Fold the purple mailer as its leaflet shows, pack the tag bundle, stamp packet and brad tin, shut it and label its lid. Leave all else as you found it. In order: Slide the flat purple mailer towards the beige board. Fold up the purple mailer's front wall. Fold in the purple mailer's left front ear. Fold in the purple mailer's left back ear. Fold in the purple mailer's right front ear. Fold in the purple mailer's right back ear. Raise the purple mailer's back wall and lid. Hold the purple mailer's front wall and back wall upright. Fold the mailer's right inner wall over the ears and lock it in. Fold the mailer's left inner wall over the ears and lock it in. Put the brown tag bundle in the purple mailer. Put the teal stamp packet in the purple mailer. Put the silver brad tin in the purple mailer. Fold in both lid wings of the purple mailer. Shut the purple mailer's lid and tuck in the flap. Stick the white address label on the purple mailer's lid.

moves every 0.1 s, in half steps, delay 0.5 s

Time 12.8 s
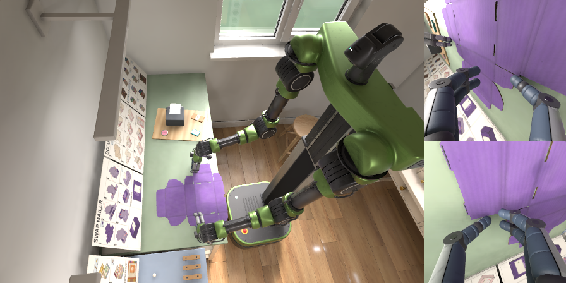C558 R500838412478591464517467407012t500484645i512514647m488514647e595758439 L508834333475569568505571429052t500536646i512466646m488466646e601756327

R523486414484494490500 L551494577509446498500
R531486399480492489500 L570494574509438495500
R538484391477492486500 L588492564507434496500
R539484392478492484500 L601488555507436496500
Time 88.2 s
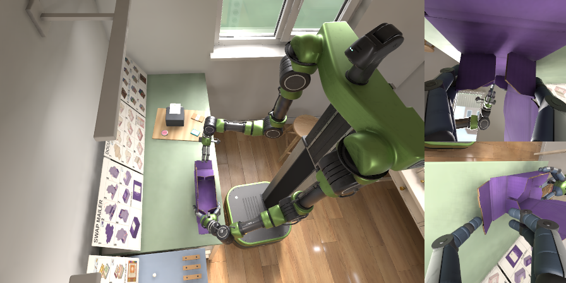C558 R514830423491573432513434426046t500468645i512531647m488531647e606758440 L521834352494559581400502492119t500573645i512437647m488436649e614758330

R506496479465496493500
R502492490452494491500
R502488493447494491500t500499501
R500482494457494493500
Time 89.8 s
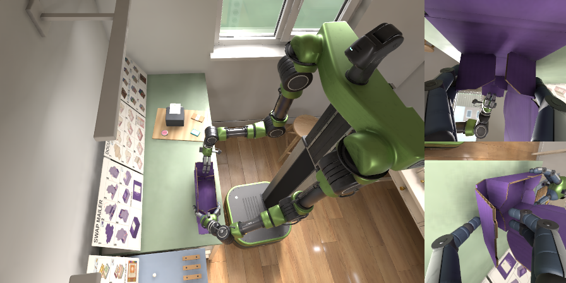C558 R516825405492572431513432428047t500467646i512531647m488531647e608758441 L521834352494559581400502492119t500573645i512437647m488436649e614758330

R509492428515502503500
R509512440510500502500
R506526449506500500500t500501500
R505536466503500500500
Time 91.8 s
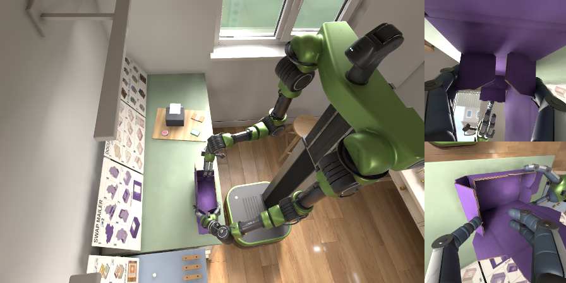C558 R517810395486587453513454412046t500468645i512531647m488531647e605758443 L521834352494559581400502492119t500573645i512437647m488436649e614758330

R492566586462496493500t500503499i500498499m500498499
R495582555462496493500t500509497i500494498m500494498
R498588523466496495500t500502500i500498500m500498500
R503578479476498497500t500505499i500496500m500495500
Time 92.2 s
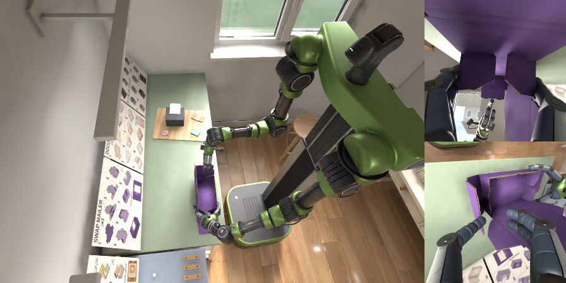C558 R516810409488583446514447416033t500475646i512526647m488526647e610758442 L521834352494559581400502492119t500573645i512437647m488436649e614758330

R508560448t500496501i500501501m500501501
R511532427t500496501
R511510424
R510490433
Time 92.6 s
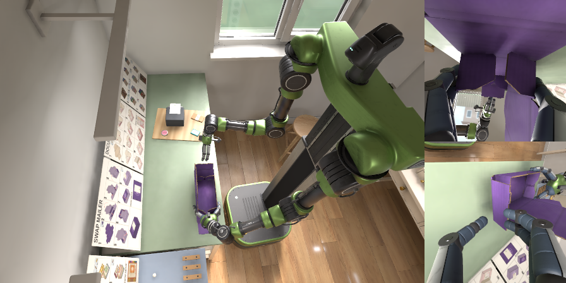C558 R515819422493571430513431428025t500480644i512522646m488522646e607758440 L521834352494559581400502492119t500573645i512437647m488436649e614758330

R508476442
R508468448504502502500i500502501
R506464449510502502500
R508468451518502503500i500504501
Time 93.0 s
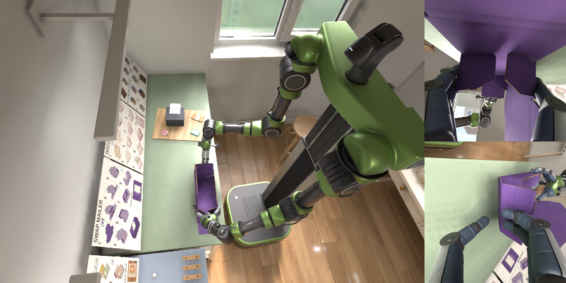C558 R515830414494564423513424436024t500479645i512520646m488521646e604758440 L521834352494559581400502492119t500573645i512437647m488436649e614758330

R508476451525502505500i500504501
R507486459535504507500i500506502
R505494466542506509500i500506502
R504500478545506509500i500506502
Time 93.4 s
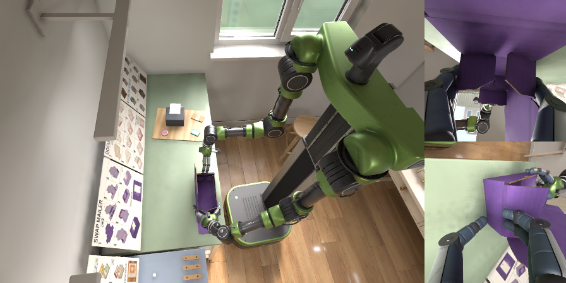C558 R516827404494565424513425435025t500478645i512519646m488521646e606758441 L521834352495559581400502492119t500573645i512437647m488436649e614758330

R501502483548506509500
R502504487546506508500
R501506489546506508500
R501508489546504508500t500501500
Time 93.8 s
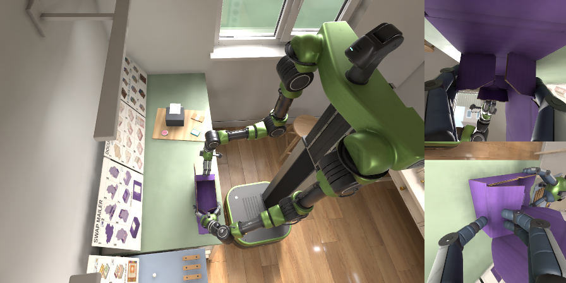C558 R517823397491576435514437424025t500478645i512520646m488521646e607758442 L521834352494559581400502492119t500573645i512437647m488436649e614758330

R499508490548504506500
R501508492548504506500i500501501
R502508493542504506500i500500501
R500506494530504504500i500499500
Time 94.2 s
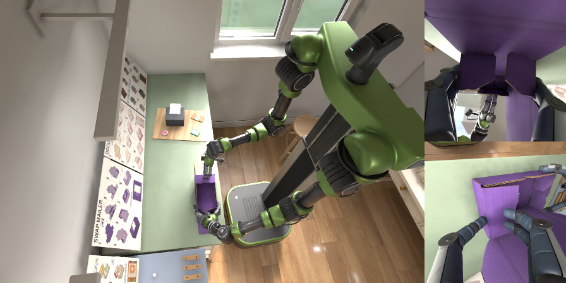C558 R517824395485590458513460409028t500477645i512523647m488521646e603758442 L521834352494559581400502492119t500573645i512437647m488436649e614758330

Rt500502500i500499500
R500504500i500499500
Ri500498500
hold
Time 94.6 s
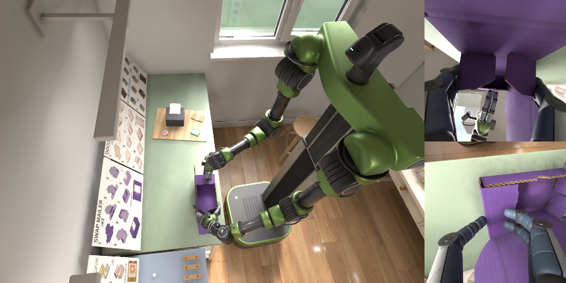C558 R517825394481597483512486402028t500477646i512524647m488521646e597758438 L521834352494559581400502492119t500573645i512437647m488436649e614758330

Rt500503499
R497504500504498505500i500497499
R493506498511496509500
R488508495515494514500i500496499
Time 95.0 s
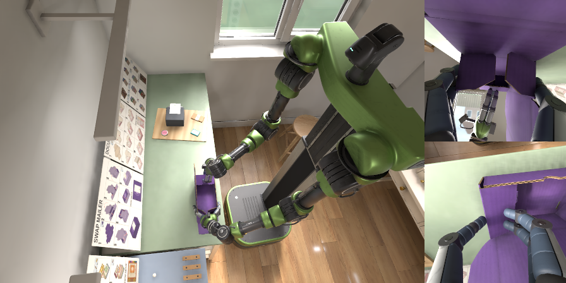C558 R517825393480598493510495401028t500477646i512523647m488521646e595758436 L521834352494559581400502492119t500573645i512437647m488436649e614758330

R483510493519494516500t500503500i500496500
R479512491525492520500
R475512490535490525500t500504499i500497500
R475512490542484527500t500505499i500497500
R477510488545476522500
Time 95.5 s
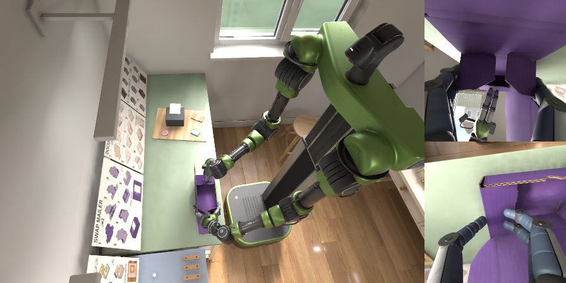C558 R517825393477597496512498401028t500477646i512523646m488521646e595758435 L521834352494559581400502492119t500573645i512437647m488436649e614758330

R484510490546466513500t500506498
R488510492545456503500
R493512495544452496500t500507498 Li500516502
R497512497539450490500t500508498
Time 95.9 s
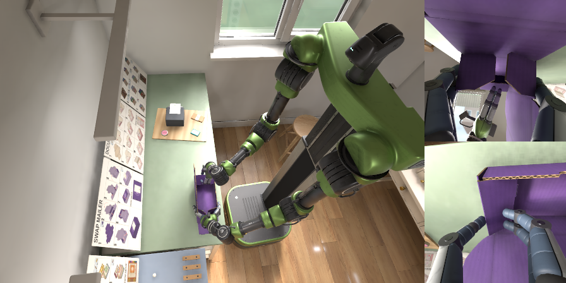C558 R513827392466594510515515402028t500476646i512521647m488521646e591757430 L521834352494559581400502491119t500573645i512438647m488436649e614758330

R502510499531460489500t500508498
R502506499519474491500
Rt500510498
hold
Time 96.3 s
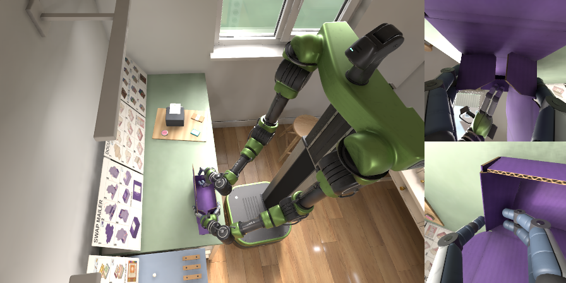C558 R510828391457586525531541414028t500475646i512521647m488521646e589757426 L521834351493559581401502490120t500574644i512438647m488436649e614758330

Rt500511497i500496499
Rt500512497
R500506500503494497500t500513496i500495498 Lt500490504i500512502m500504501
R502506499515480493500 Lt500497501i500504501m500501500
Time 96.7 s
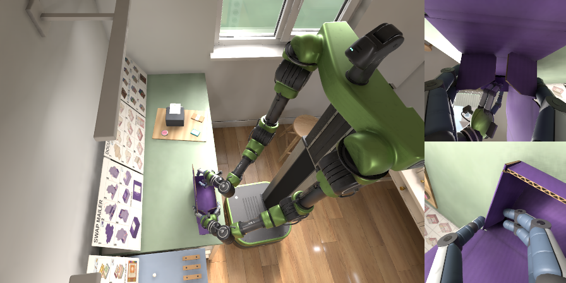C558 R510829391455584530549551430030t500474646i512522647m488521646e590757426 L521834351493559581401502490120t500574644i512438647m488436649e614758330

R506506498528464489500t500514496 Lt500501500i500499500m500499500
R506510495536464487500t500507498i500495499m500498500 Lt500501500i500498500m500498500
R506512498535474488500t500508498i500493499m500496499 L501500502t500502501i500497501m500498501
R504512499526486493500t500512496i500490498m500493498 L502500496t500501501i500497500
R503508500515492495500t500516495i500489497m500492497 L503498485i500498500
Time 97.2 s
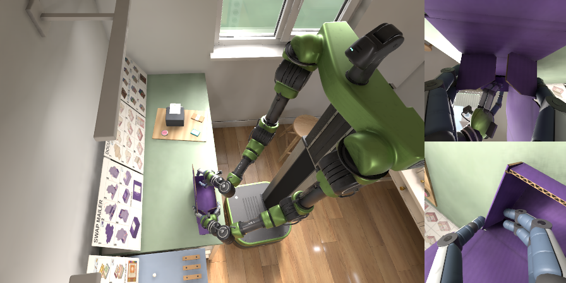C558 R510829391455584531552553432030t500475646i512523647m488521646e590757426 L521834351493559581401502490121t500575644i512438647m488436649e614758330

R501508502t500517495i500488497 L505496469
L506496449m500504502
Rm500499500 L504498431500494500500
L496502422500488500500
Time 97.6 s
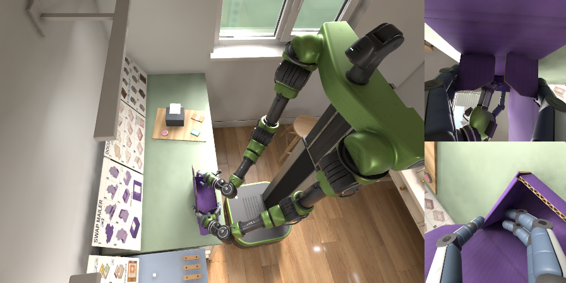C558 R511830391454580539563560451031t500472646i512524647m488518646e590756425 L522834351494559581400502491126t500580643i512434648m488430648e614758330

L472506434500488500500i500499500m500501500
Rt500513496i500491497m500501500 L452512457t500498501i500495500m500497499
Rt500512497i500492498m500502501 L442518479i500494499m500495497
Rt500511497i500493498 L451522492t500498501m500494497
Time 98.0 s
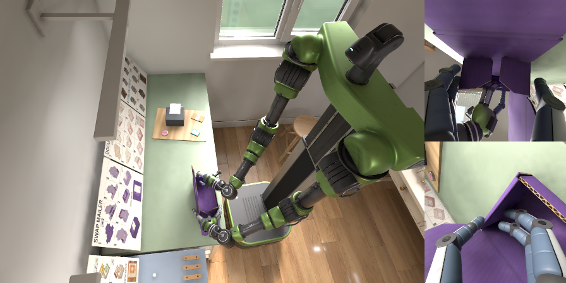C558 R511830390454580540564560453027t500473646i512523647m488512644e590756424 L522834344494559581400502491126t500578644i512433648m488432649e613758329

Rm500502501 L467522499t500498501
L483520502m500497499
Rt500510497 Li500499500
Rt500510498
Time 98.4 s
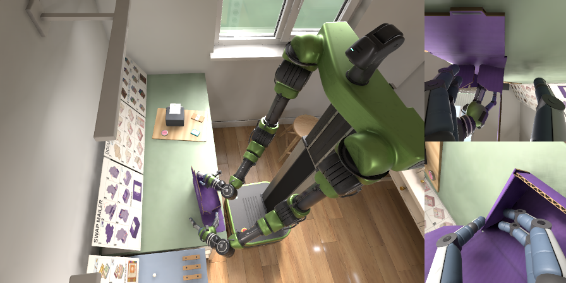C558 R511830390454579540564561453025t500475645i512522647m488513644e590756424 L516836335489558580401502486126t500577645i512428647m488431649e605757324

Li500503502
Li500504502
Li500505502
hold
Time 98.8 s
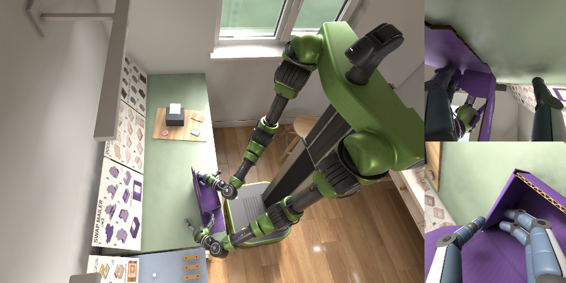C558 R511830390454579540564561453026t500475645i512522647m488514645e590756424 L511839335490558581401503485126t500575646i512423645m488427647e598755321

R503504503500492497500 L504506502i500506502
R502500499499478498500 L504508502
R503500497509472498500 L504510502i500507503
R503504497529478496500 Li500508503
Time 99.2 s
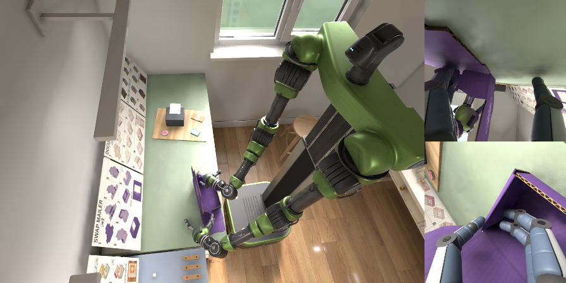C558 R511830390454579540564561453027t500474645i512522647m488514645e590756424 L511839335490558581401504485126t500575646i512423646m488426647e597755321

R502508496546490498500 Li500509504
R502512496555502500500i500494498m500501500 Li500510504
R500512497552506502500 Li500511504
R501510502538506501500 Li500512504
Rt500512497i500491498
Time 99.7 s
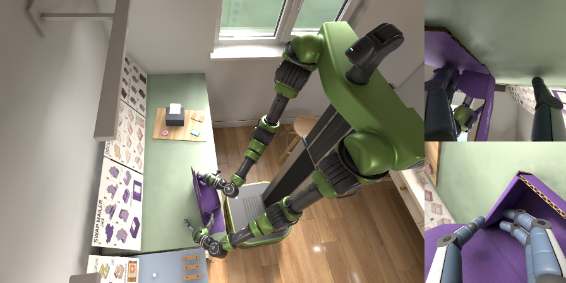C558 R511829390451579536569561461027t500474646i512522647m488514645e592757427 L511839335490558581401505485126t500575646i512422645m488426647e596754321

R501506507t500509498i500494499m500502501 Li500513505
Rt500508498
Li500514505
Li500515505
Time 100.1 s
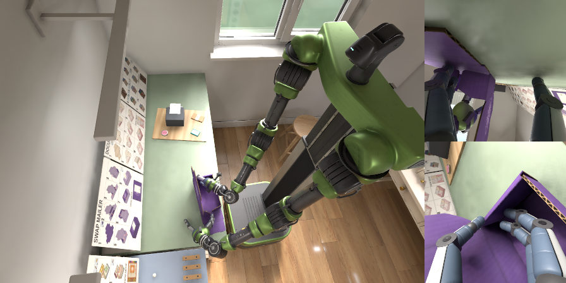C558 R511830389450565557568570478029t500473646i512524647m488515645e584752411 L511839335491558581401505485126t500575646i512423645m488426647e596754321

R499508508495498497500
R501512510483496496500 Li500516506
R501514510478494496500
R501518510480494496500 Li500517506
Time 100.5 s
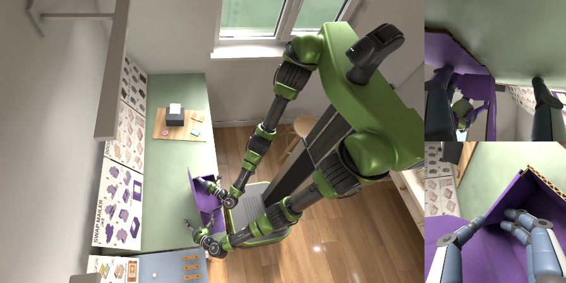C558 R511830389450562561567572482029t500474646i512524647m488517646e582751408 L511839335491558581401506485126t500575646i512423645m488426647e596754321

R499520508485496495500
R499524508486498496500 Li500517505
R497524508485500495500
R497524508483500496500 Li500517505
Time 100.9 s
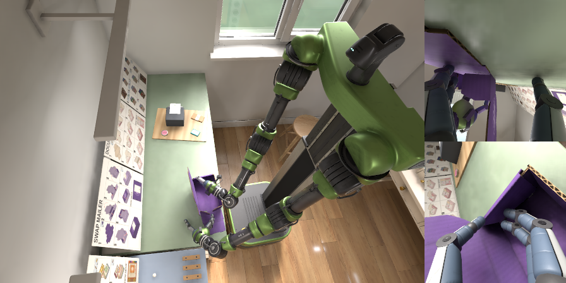C558 R511830389450565557568571479028t500473646i512521646m488517646e585753413 L511839335491558581401506485126t500575646i512423646m488426647e596754321

R497522508485500495500
Li500517505
hold
hold
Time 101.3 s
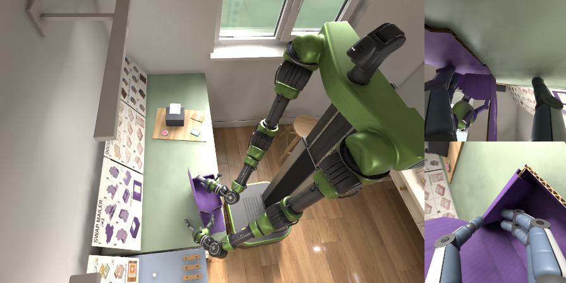C558 R511831389448570549568569474030t500470646i512518646m488517646e588755418 L511839335491558581401505485126t500575646i512425646m488426647e596754321

hold
hold
hold
Li500518505
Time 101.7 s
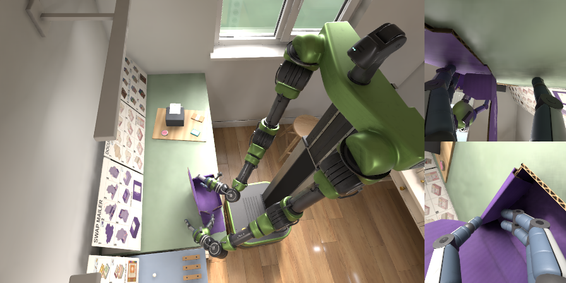C558 R512831389447572544567568469032t500469646i512518646m488517646e589756421 L512839335491558581401505485126t500575646i512425646m488426647e596754321

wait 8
Li500519505
hold
hold
hold
hold
hold
Li500519506
hold
R494520508491500492500 L500504503
R495512510475498490500 L503496503497500508500
R495506510458496489500 L520488501497494508500
R496502511443494486500 L550480496498478507500i500518505
R496502511446494486500 L578472498498468507500i500512503
R499506508462496490500 L587464512498468510500i500500499
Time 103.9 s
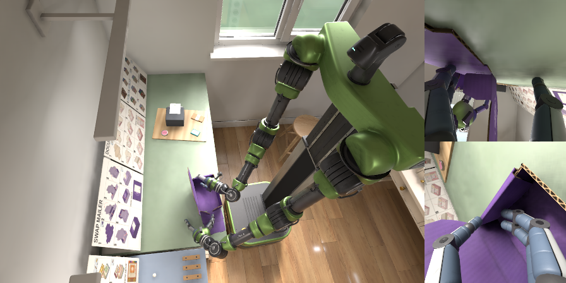C558 R512831388447572544567568469032t500469646i512518646m488517646e589756421 L512839335491558581401505485126t500575646i512426646m488426647e596754321

L585460524496476514500i500487496
L577462534496480514500i500484496
R500514503 L575464535496482514500i500487496
L575464538498482513500
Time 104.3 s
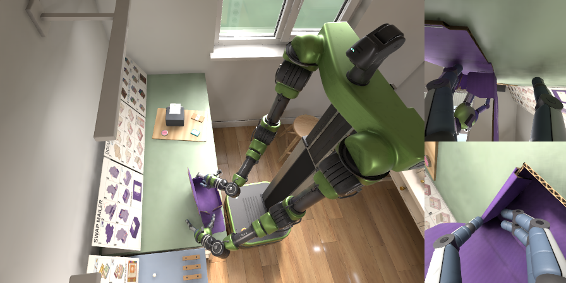C558 R511830389449582525570557456029t500471645i512518646m488517646e596758434 L516837334485559579402504479124t500575646i512442651m488426647e610758326

L564470534499484511500
L541480523499490508500
hold
hold
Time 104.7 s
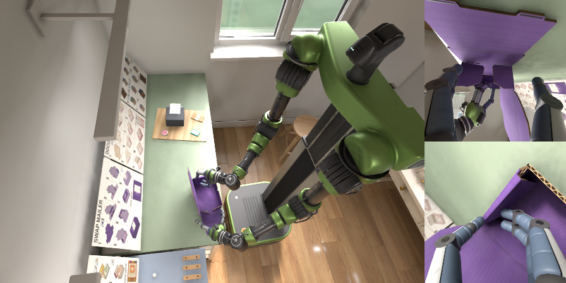C558 R511829389450585515571550451027t500473645i512518646m488517646e598758437 L529831337470560575406496465126t500575646i512430648m488426647e632758337

hold
hold
hold
L501500502
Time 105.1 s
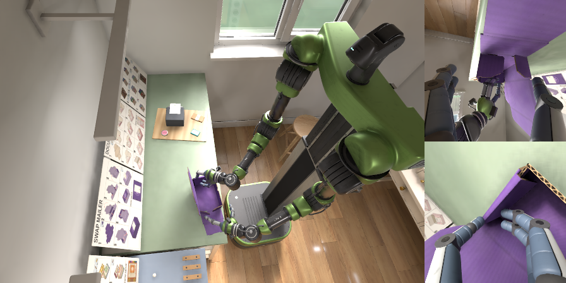C558 R511829389450585515571550451027t500473645i512518646m488517646e598758437 L538826342461558571410490458126t500575646i512426646m488426647e645755343

hold
L503502500
hold
L500502500
hold
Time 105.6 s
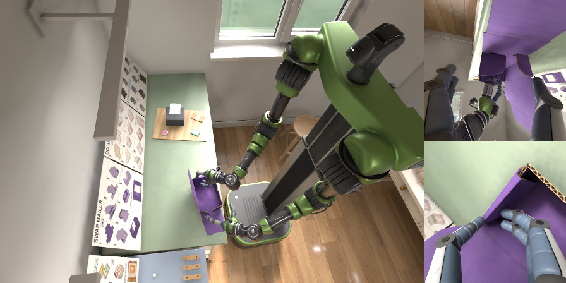C558 R511829389450585515571550451027t500473645i512518646m488517646e598758437 L539826342460558571410490458126t500575646i512426646m488426647e645755343

hold
Lt500513493i500502500m500501500
hold
Lt500513492i500501500
Lt500513492
Lt500512491
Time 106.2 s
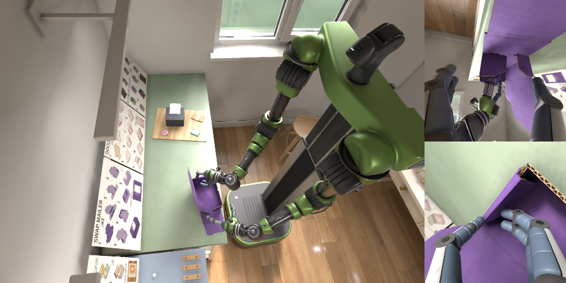C558 R511829389450585515571550451027t500473645i512518646m488517646e598758437 L539826342460558571410490458126t500575646i512426646m488426647e645755343

Lt500510492
Lt500508493
Lt500504496
Lt500503497
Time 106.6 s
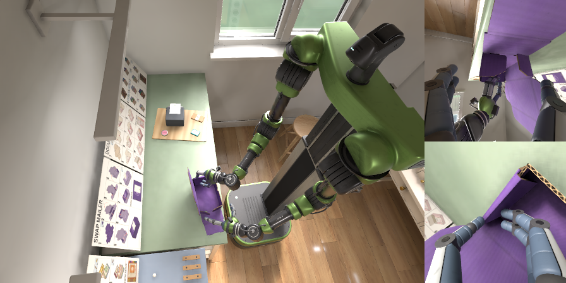C558 R511829389450585515571550451027t500473645i512518646m488517646e598758437 L539826342460558571410490458126t500591637i512428647m488428647e645755343

hold
Lt500500501
hold
Lt500501500
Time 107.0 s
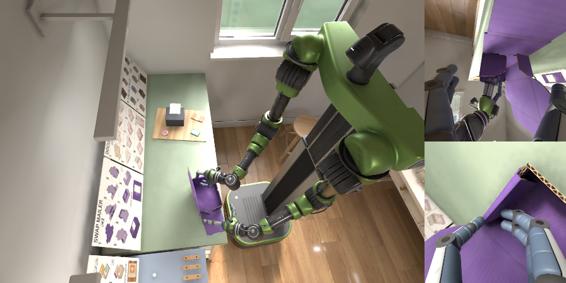C558 R511829389450585515571550451027t500473645i512518646m488517646e598758437 L539826342460558571410490458126t500602628i512428647m488428647e645755343

hold
L492510512
L481526533
L471538546
L467540547
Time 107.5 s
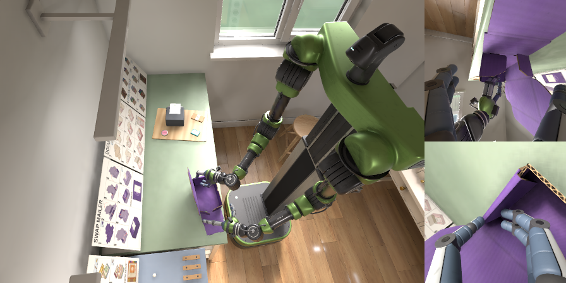C558 R511829389450585515571550451027t500473645i512518646m488517646e598758437 L539826342460558571410490458126t500603627i512428647m488428647e645755343

L466532537500504497500
L467520523503512492500
L466510513504518486500
L467504508504522483500
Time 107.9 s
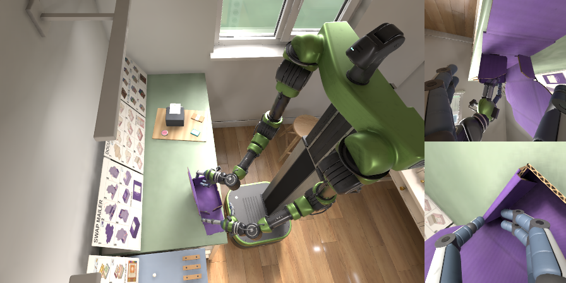C558 R511829389450585515571550451027t500473645i512518646m488517646e598758437 L537830346460558571410490458126t500604626i512428647m488427647e644755340

L471500504504520483500
L477498501504514489500
L484498500502508493500
hold
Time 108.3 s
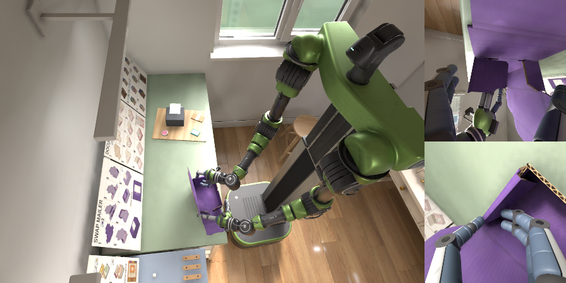C558 R511829389450585515571550451027t500473645i512518646m488517646e598758437 L531834351466558574408494462126t500604626i512428647m488427647e637757336

Lm500501500
Lm500503501
Lm500504501
Lm500505501
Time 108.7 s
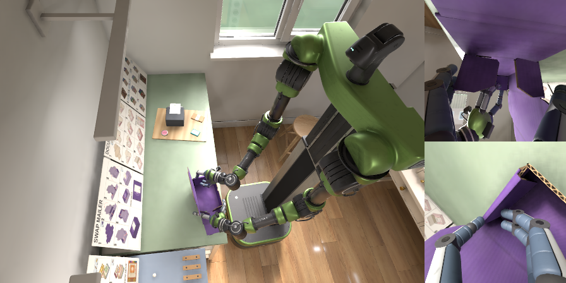C558 R511829389450585515571550451027t500473645i512518646m488517646e598758437 L527834352477559578404502471126t500604626i512428647m488427647e629758334

Lm500505502
hold
Lt500472518i500509500m500499500
R501516504 Lt500459519i500512500
Li500511500
R501518504 L501500502500502500500t500489506i500499500m500502501
Lt500496504i500505502m500507502
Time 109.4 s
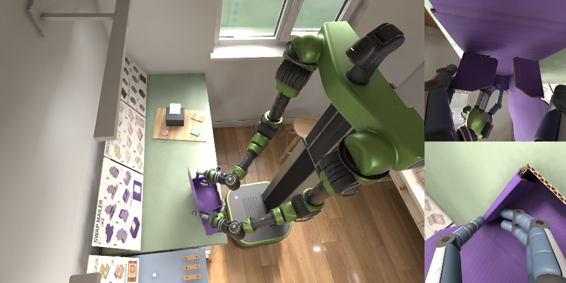C558 R511829389450585515571550451027t500473645i512518646m488517646e598758437 L527834352478559578404502472126t500604626i512428647m488429647e628758334

R501520504 Lt500492505i500515504m500509503
R501522504 Lt500487505i500519503m500511503
R501524504 Lm500506502
Li500516502m500506501
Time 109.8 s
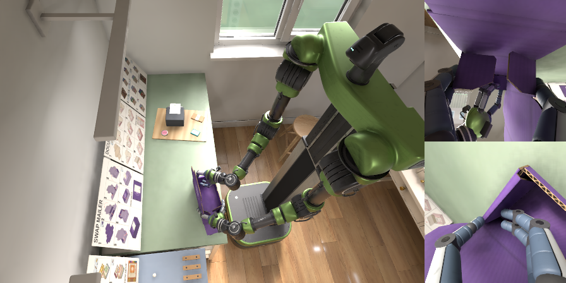C558 R511829389450585515571551451027t500473645i512518646m488517646e598758437 L527834352478559578404502471125t500573644i512434646m488428647e628758334

R500524506
Lt500488504
hold
hold
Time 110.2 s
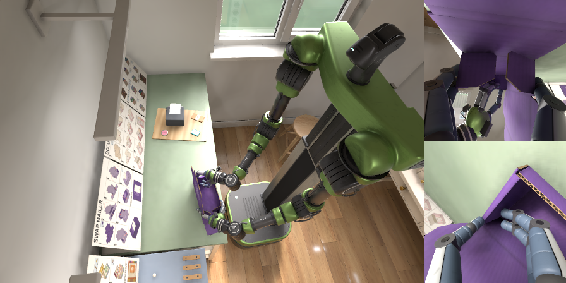C558 R511829388449585515570551451028t500472645i512518646m488517646e598758436 L527833351478559578404502471121t500574645i512437647m488435649e628758334

R498516507
R498508507499498493500
R498498507
R500490506498500494500
R498486504496518501500 Lt500489503i500517502m500506501
R498488504495536507500
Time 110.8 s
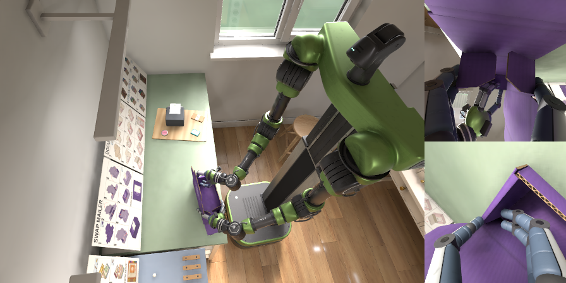C558 R511829388449585515570551451029t500472645i512518646m488517646e598758436 L527833352478559578404502471120t500574645i512437647m488436649e628758334

R497492503497536508500t500505499i500498500m500499500 Li500518502m500507502
Rm500501500 L503502503
Rt500496502i500503501m500504501
hold
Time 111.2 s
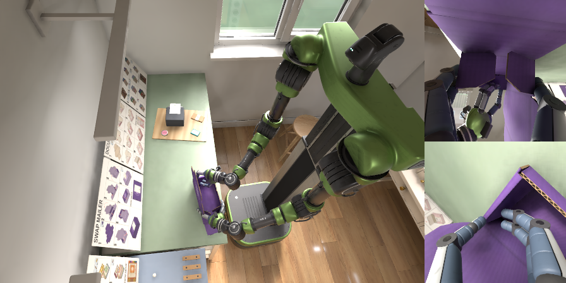C558 R511828389450586515570550449023t500478645i512519646m488517646e598758437 L527833352478559578404502472120t500574645i512437647m488436649e628758334

hold
Rt500499500
Rm500501500
R501500502502498499500
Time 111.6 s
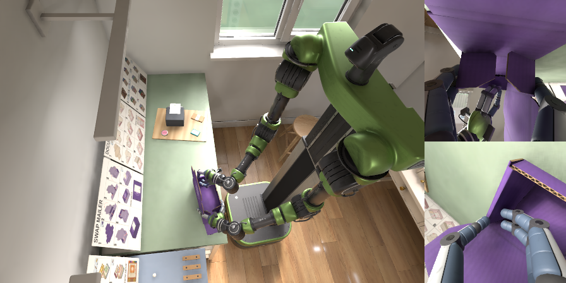C558 R510827389450584522560551438019t500481644i512518646m488518646e595758432 L527833352479559578404502472119t500573645i512437647m488436649e628758334

R504506502509486495500
R505512503520474493500
R507516505533472492500
R505516506541476496500
R504514505546484498500
